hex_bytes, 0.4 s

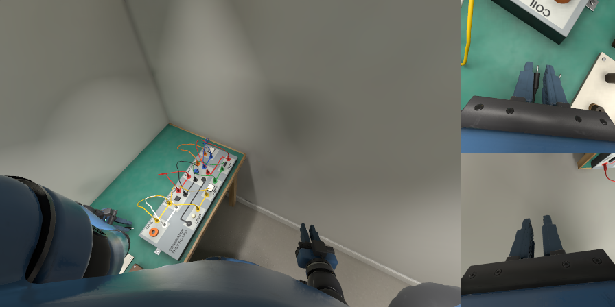R 253 645 144, 14 49 86, -99 0 16, 18. L -472 882 212, 58 81 -4, -7 0 -100, 19. Base. Camera 919, 0 82 57, 100 0 0

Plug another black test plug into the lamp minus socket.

800800800800800800CDE6F28006CF7FB7807FBCC4800800800
